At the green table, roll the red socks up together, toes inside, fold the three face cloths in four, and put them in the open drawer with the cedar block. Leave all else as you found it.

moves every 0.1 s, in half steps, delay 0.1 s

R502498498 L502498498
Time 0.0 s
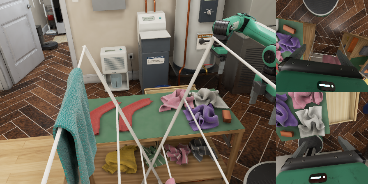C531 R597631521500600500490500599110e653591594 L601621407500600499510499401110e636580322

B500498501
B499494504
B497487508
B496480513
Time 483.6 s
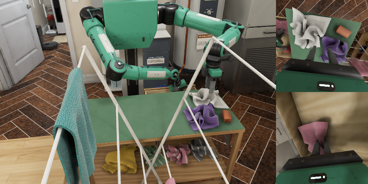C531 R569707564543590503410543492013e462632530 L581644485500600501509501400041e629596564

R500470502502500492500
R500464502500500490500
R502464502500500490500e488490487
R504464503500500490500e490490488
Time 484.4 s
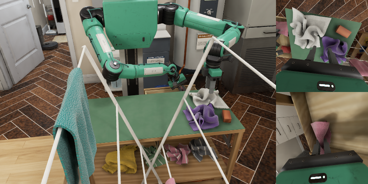C531 R570693564554584504417555493013e456630525 L581644485500600501509501400041e629596564

R504466503500500488500e485500493
R504466503503500486500e485500493
R504466503501500486500
R504466503501500486500
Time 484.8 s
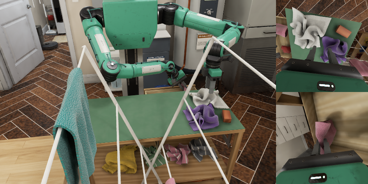C531 R571686564562578505422562494013e453630524 L581644485500600501509501400041e629596564

R504468503500498488500
R502480502
R500492502501500496500
hold
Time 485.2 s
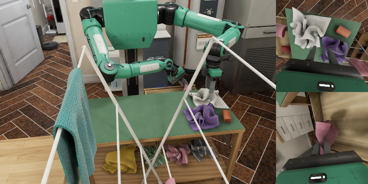C531 R572681564567574506426567493012e451631523 L581644485500600501509501400041e629596564

hold
hold
hold
hold
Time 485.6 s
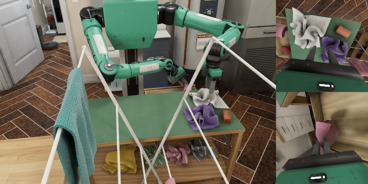C531 R572681564567574506426567494012e450631523 L581644485500600501509501400041e629596564

hold
hold
hold
hold
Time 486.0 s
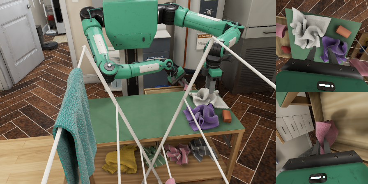C531 R572681564567574506426567494012e450631523 L581644485500600501509501400041e629596564

hold
R499500487498500498500
R499502473499500496500
R500502469
